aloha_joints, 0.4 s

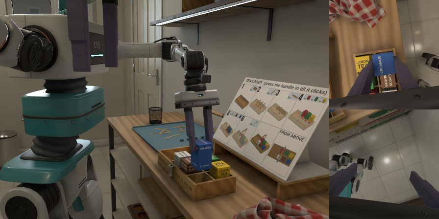R joints 165 74 -125 117 125 -115 45, 288 -359 417, 0 0 -100, 0 -100 0, 128. L joints 92 12 -98 88 88 -69 16, 482 -54 161, 12 -21 -97, -88 -48 -1, 46. Torso joints 398. Base. Camera 454 -798 432, -11 97 -21, 99 11 1
[1.599, 0.204, -1.704, 1.530, 1.532, -1.204, 0.273, 0.36, 2.875, 1.293, -2.174, 2.040, 2.175, -2.014, 0.781, 1.00, 0.398, 0.000, 0.000, 0.000]

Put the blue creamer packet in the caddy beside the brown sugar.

[1.528, 0.192, -1.759, 1.505, 1.466, -1.133, 0.285, 0.35, 2.873, 1.298, -2.176, 2.046, 2.171, -2.010, 0.782, 1.00, 0.400, 0.000, 0.000, 0.000]
